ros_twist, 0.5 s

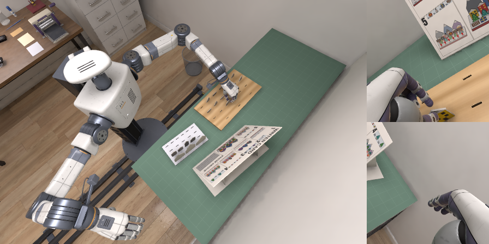R 402 -478 1164, 0 0 -100, 100 0 0, 96, tips 15 -12 123, 21 106 124, 4 106 125, -13 107 122, -28 104 102. L 640 263 873, 9 -4 -100, -93 35 -10, 2, tips 15 -34 125, 16 -60 125, 6 -44 74, -10 -40 66, -21 -39 60. Base. Camera 629 -346 1877, -19 35 -92, 94 32 -8

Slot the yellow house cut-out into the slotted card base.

right_twist: {linear: {x: 0.000, y: 0.000, z: 0.000}, angular: {x: 0.00, y: 0.00, z: 0.00}}
right_gripper: {position: 0.096}
right_thumb: {thumb_x: 0.000, thumb_y: 0.000, thumb_z: 0.000}
right_index: {index_x: 0.000, index_y: 0.000, index_z: 0.000}
right_middle: {middle_x: 0.000, middle_y: 0.000, middle_z: 0.000}
right_ring: {ring_x: 0.000, ring_y: 0.000, ring_z: 0.000}
right_little: {little_x: 0.000, little_y: 0.000, little_z: 0.000}
left_twist: {linear: {x: 0.001, y: 0.000, z: -0.010}, angular: {x: 0.00, y: 0.00, z: 0.00}}
left_gripper: {position: 0.000}
left_thumb: {thumb_x: 0.000, thumb_y: -0.006, thumb_z: -0.002}
left_index: {index_x: 0.001, index_y: 0.005, index_z: -0.001}
left_middle: {middle_x: 0.000, middle_y: 0.000, middle_z: 0.000}
left_ring: {ring_x: 0.000, ring_y: 0.000, ring_z: 0.000}
left_little: {little_x: 0.000, little_y: 0.000, little_z: 0.000}
cmd_vel: {linear: {x: 0.000, y: 0.000}, angular: {z: 0.000}}
